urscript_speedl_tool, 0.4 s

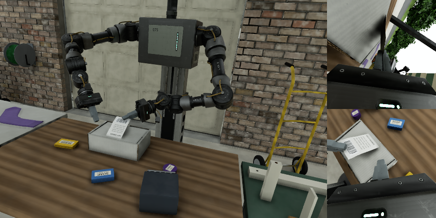R -287 391 861, 46 77 -45, -69 0 -72, 0. L -157 390 887, -83 30 -47, -11 -91 -39, 0. Base. Camera 531, 2 35 94, 100 -7 0

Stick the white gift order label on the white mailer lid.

speedl(in_tool([0.017, -0.012, 0.021, 0.00, 0.00, 0.00]), a=5) # right
rq_move(254) # right
speedl(in_tool([0.001, -0.061, 0.003, 0.29, 0.00, -0.26]), a=5) # left
rq_move(255) # left
set_base([0.000, 0.000, 0.000])
